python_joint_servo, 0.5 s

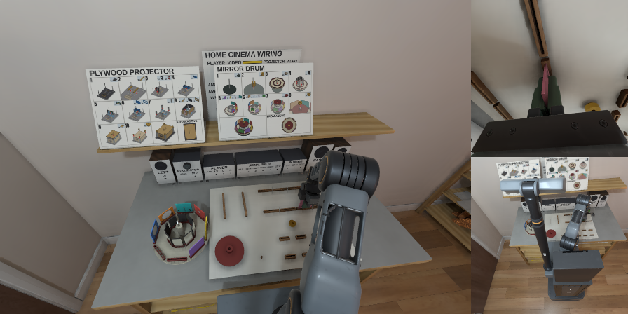R joints 27 45 95 0 40 63, 498 -221 40, 0 0 -100, -100 -1 0, 2. Torso joints 481. Base. Head -6 39. Camera 25 158 740, 77 -8 -63, -10 -100 0
arm.servo_j([0.467, 0.781, 1.661, -0.001, 0.697, 1.098])
arm.gripper.move(0.002)
torso.move(0.481)
base.move(0.000, 0.000, 0.000)
head.move(-0.100, 0.682)

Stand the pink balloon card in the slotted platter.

arm.servo_j([0.430, 0.676, 1.724, -0.014, 0.741, 0.966])
arm.gripper.move(0.000)
